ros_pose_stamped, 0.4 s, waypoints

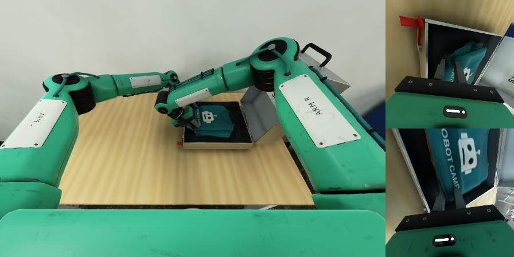R 560 -8 81, 8 -58 -81, 0 -81 58, 24. L 709 -3 79, -5 -57 -82, 0 -82 57, 23. Base. Head 0 50. Camera 134 1 580, 64 0 -77, 0 -100 0
right_pose: {position: {x: 0.5600, y: -0.0080, z: 0.0806}, orientation: {x: 0.951, y: 0.011, z: 0.041, w: 0.305}}
right_gripper: {position: 0.0238}
left_pose: {position: {x: 0.7087, y: -0.0026, z: 0.0788}, orientation: {x: 0.953, y: -0.005, z: -0.022, w: 0.301}}
left_gripper: {position: 0.0235}
base: {forward: 0.0000, left: 0.0000, turn_left: 0.000}
head: {pan: 0.002, tilt: 0.874}

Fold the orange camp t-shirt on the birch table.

right_pose: {position: {x: 0.5501, y: 0.0278, z: 0.1585}, orientation: {x: 0.980, y: 0.006, z: 0.044, w: 0.196}}
left_pose: {position: {x: 0.7187, y: 0.0307, z: 0.1566}, orientation: {x: 0.981, y: 0.000, z: -0.027, w: 0.195}}
base: {forward: 0.0000, left: -0.0002, turn_left: 0.000}
